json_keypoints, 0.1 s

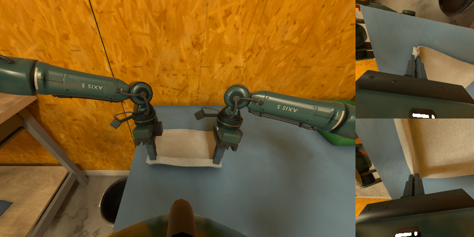R 371 -117 857, -31 15 -94, 94 -5 -32, 4. L 382 89 856, -32 -13 -94, 95 -5 -32, 4. Base. Camera 114 2 1246, 76 2 -65, 2 -100 0
{"right": {"points": [408.5, -135.0, 969.4, 359.8, -116.4, 860.6, 382.1, -117.6, 853.0]}, "left": {"points": [420.1, 104.3, 968.6, 392.8, 88.7, 852.2, 370.2, 89.8, 859.7]}, "base": [0.0, 0.0, 0.000]}

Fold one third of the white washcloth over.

{"right": {"points": [433.3, -136.5, 963.9, 373.5, -117.4, 861.0, 392.9, -118.5, 851.8]}, "left": {"points": [445.0, 103.9, 963.4, 403.8, 88.1, 851.3, 384.1, 89.1, 860.5]}, "base": [0.0, -0.3, 0.000]}
